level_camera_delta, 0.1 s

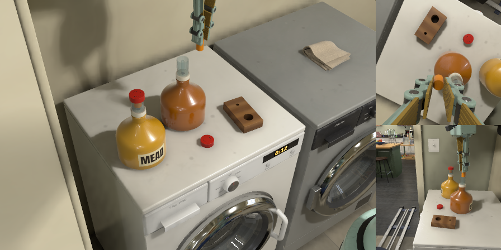R 38 719 1127, -7 99 8, -58 2 -81, 20. Camera 1020, 0 69 72, 100 0 0

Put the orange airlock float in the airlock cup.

R462493480497509499480
